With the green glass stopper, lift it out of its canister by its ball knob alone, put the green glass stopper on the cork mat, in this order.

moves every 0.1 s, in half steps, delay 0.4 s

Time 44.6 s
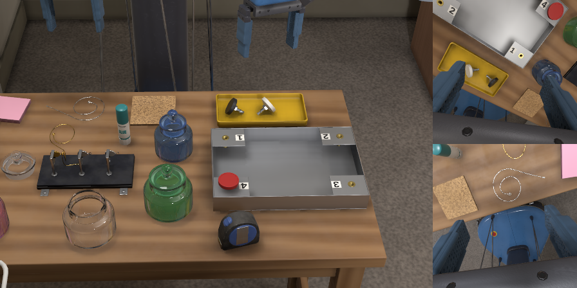C543 R432706554505599485401507512094e411672637 L530692516496599488410491458094e523662597

hold
B499502498
B498507491
B497514482
B495521474
B493527466
B492533459
B491538453
B490542447
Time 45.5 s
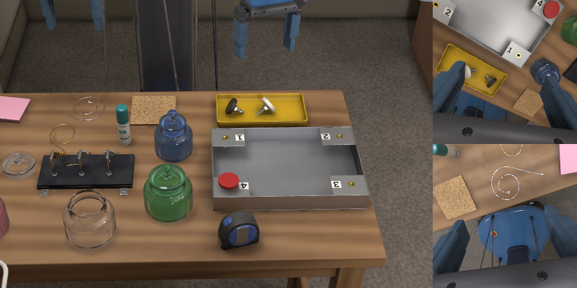C543 R432706556504599485402507516094e414672639 L528692514496599488408491462094e524662596

B490545443
B490547441
B490548439
R501500498 B490549438
B490548440
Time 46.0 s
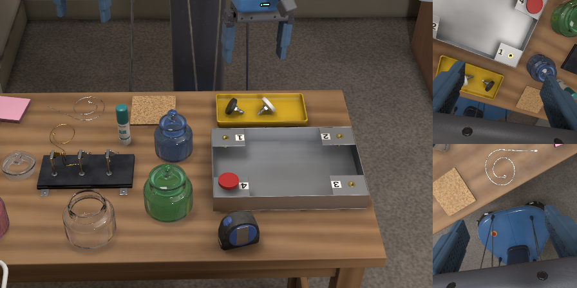C543 R435706567501599484406507533094e430672651 L522692509493599489403491479094e532662590

B490546442
B490543446
B491539451
B492534456
B493528463
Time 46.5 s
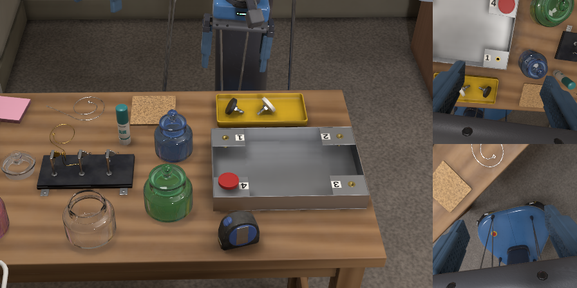C543 R441706579497599484416507554094e456672662 L512692502491599491400491502094e541662579

B494523471
B495517479
B497509487
hold
hold
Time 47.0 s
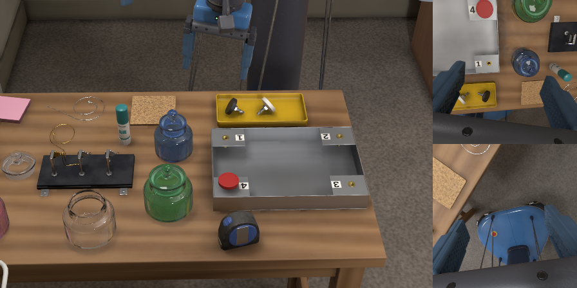C543 R448706587495599485427506568094e477672667 L504692499489599493402491519094e546662570

hold
hold
hold
hold
L497508495496500502500
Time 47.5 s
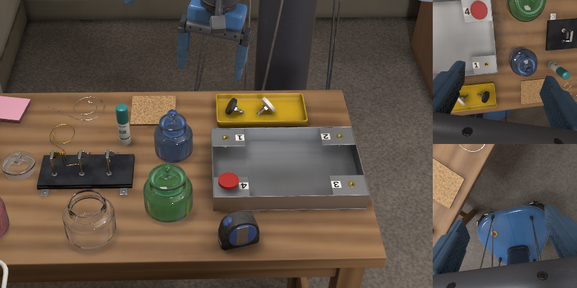C543 R448706589494599485429507570094e482672668 L502692499489599493403491522094e546662568

L489518488489502501500
L481532479483504502500
L474544471476504504500
L472550467471504504500
L472554465469504503500
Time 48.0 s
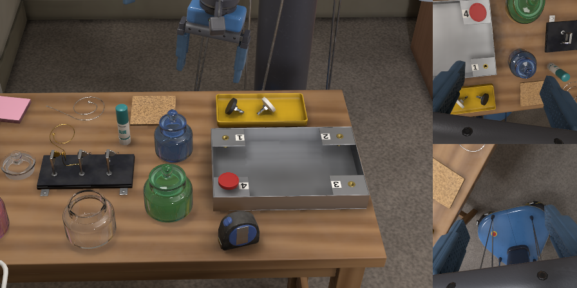C543 R449706589494599485429506570094e482672668 L502693498489599491403491523094e546662568

L469554462468504505500
L471554463468504505500
L471550466469504503500
L473544470472504503500
L479534478477502502500
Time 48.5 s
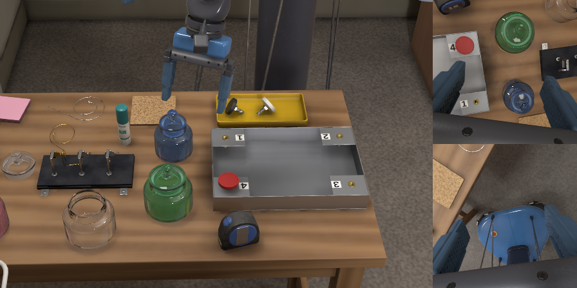C543 R448706589494599485429507570094e482672668 L494707490485594468404494528094e547665574

L487522484486500501500
L493510492492500501500
hold
hold
hold
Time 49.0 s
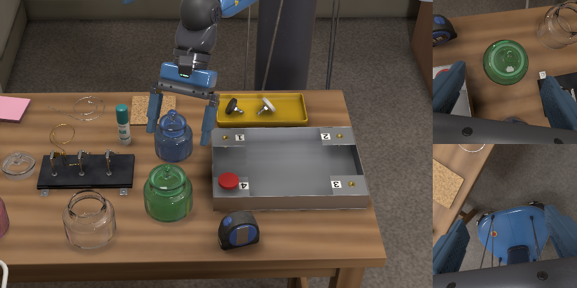C543 R448706589494599485429507570094e482672668 L487719482482583447405499532094e547665577

L493508487500500500460
L487520471500500500460
L482534462501502498460
L483544461
L488538470500500500460
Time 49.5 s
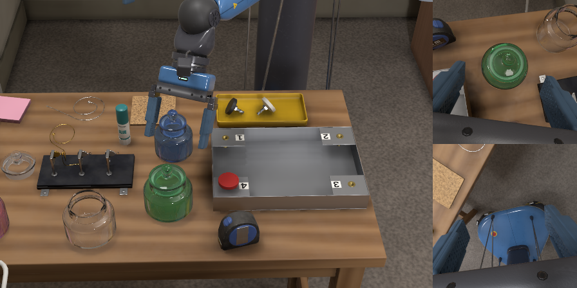C543 R449706589494599485429507570094e482672668 L487720481481581445405500532094e546665577

L494528485
L498514496
hold
hold
L502500501502500501460
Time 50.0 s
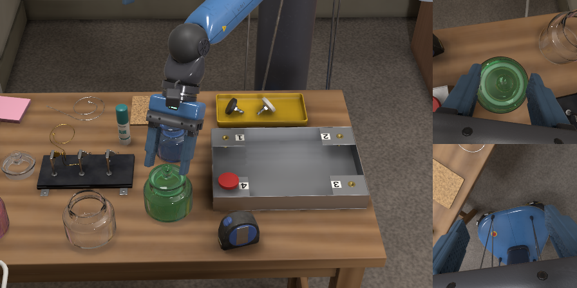C543 R448706589494599485429507570094e482672668 L482730472482582446405500532050e539659566

L500500500502500501460
L501500498500500500468
hold
L500500500
hold
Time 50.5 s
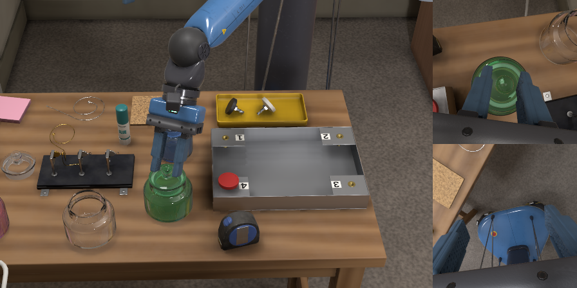C543 R448706589494599485429507570094e482672668 L482731472481582446405500532025e539658565

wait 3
L500488500
L500472500
L500454500
L500440503
L499426514
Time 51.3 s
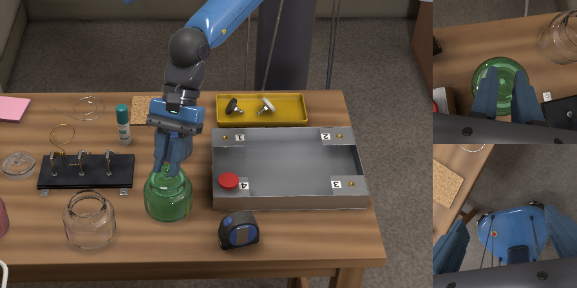C543 R448706589494599485429507570094e482672668 L482730472481582446405500532021e539658565

L496422527
L494442533
L493468531
L495488519
hold
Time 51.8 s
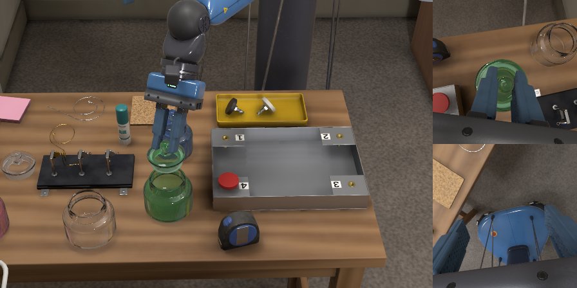C543 R448706589494599485429507570094e482672668 L482715474481582446405500533021e541661569

L500500500
hold
L500498503
L499498517
L494500536500502500500
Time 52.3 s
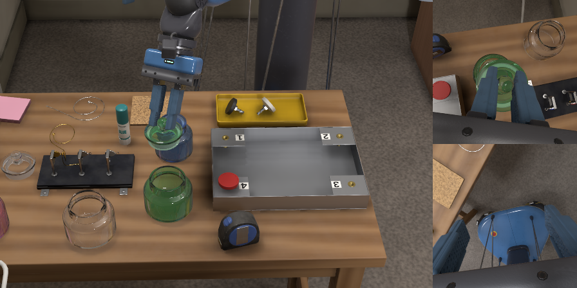C543 R448706589494599485429507570094e482672668 L481709479481582446405500532021e542663573

L489502561500504500500
L487500580500506500500
L484502593500506500500
L482502599500506500500
L482502601501506498500
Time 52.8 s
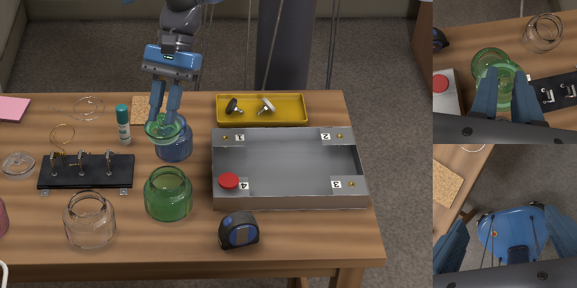C543 R448706589494599485429507570094e482672668 L480709485481582446406500533021e543664576

L483502600501506498500
L482506599500506500500
L483514597502506501500
L484530593503506500500
L485548585501506498500
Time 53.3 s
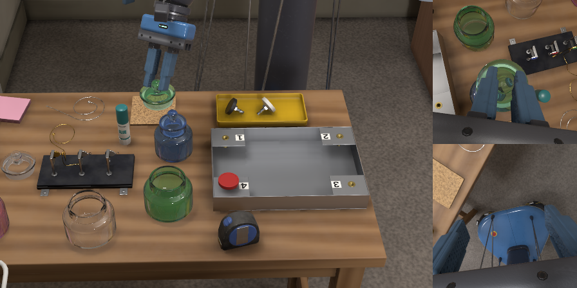C543 R448706589494599485429507570094e482672668 L476709512478582447408500539021e550670590

L487568567500506500500
L491584546502506501500
L495592535502506501500
L496588527500506500500
L497570516
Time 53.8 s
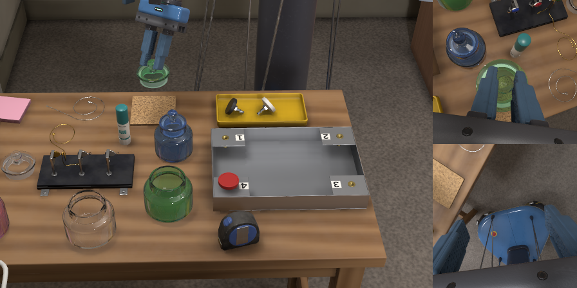C543 R448706589494599485429507570094e482672668 L472718537476582449410501544021e558672600

L499550507502502501500
L500534503
L500520500
L500508500
hold
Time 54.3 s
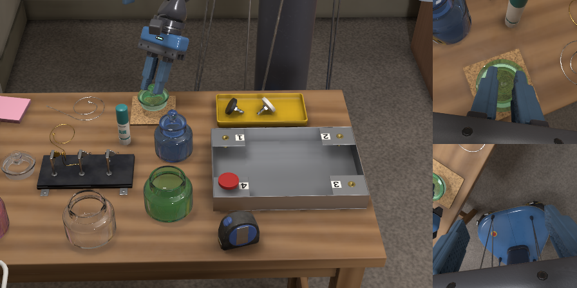C543 R448706589494599485429507570094e482672668 L470741544473583450412500548021e559672601

hold
L502504501501500498517
hold
hold
hold
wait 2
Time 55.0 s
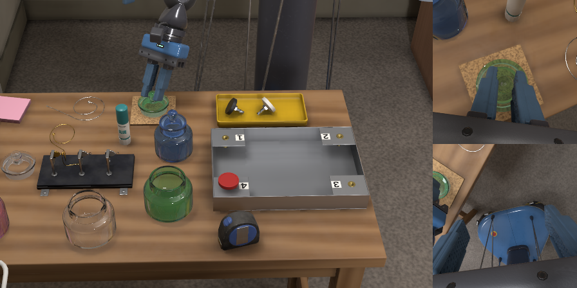C543 R449706589494599485429507570094e482672668 L470744544473582450412500548021e558672601

L502490501500500500522
L505476507
L510458516500500500528
L514440527
L520432539500500500520
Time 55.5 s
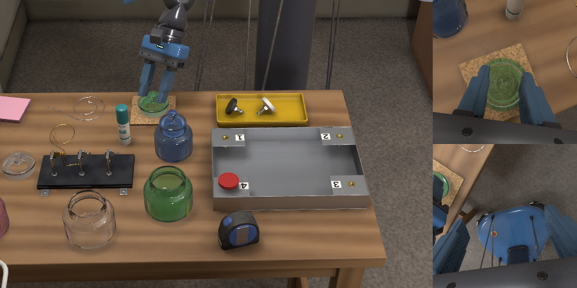C543 R448706589494599485429507570094e482672668 L470745544473583451412500548038e557672601

L525432546
L523444542
L516460531
L509476518
hold
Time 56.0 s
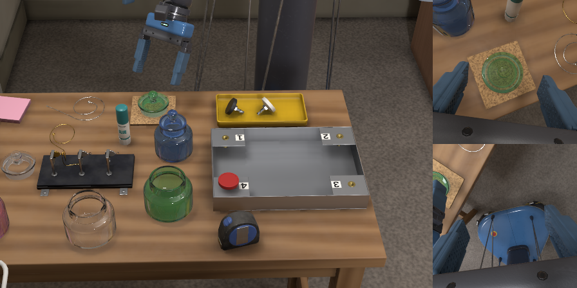C543 R448706589494599485429507570094e482672668 L474732550473583451412500548093e565672604

hold
L500500500
hold
hold
hold
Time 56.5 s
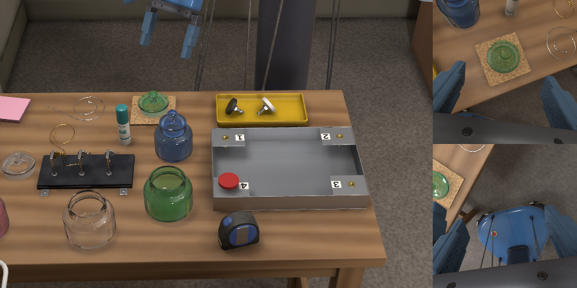C543 R448706589494599485429507570094e482672668 L478722557473583451412500548093e571672605

hold
hold
hold
hold
hold
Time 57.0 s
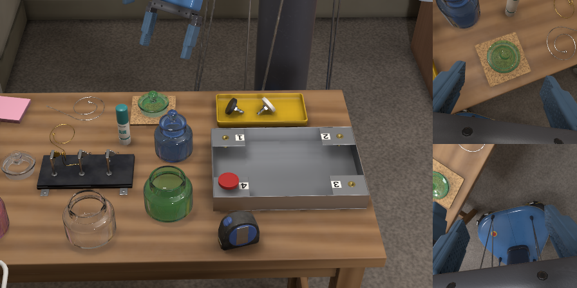C543 R448706589494599485429507570094e482672668 L478722557473583451412500548093e571672605

hold
hold
hold
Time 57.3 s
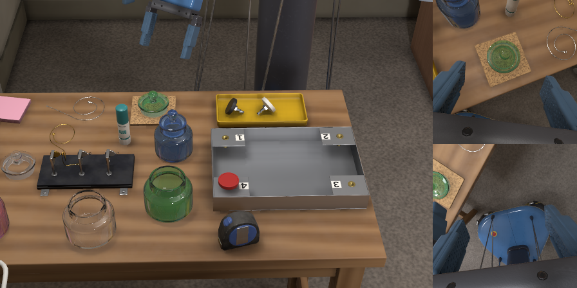C543 R448706589494599485429507570094e482672668 L478722557473583451412500548093e571672605

L500500500
done
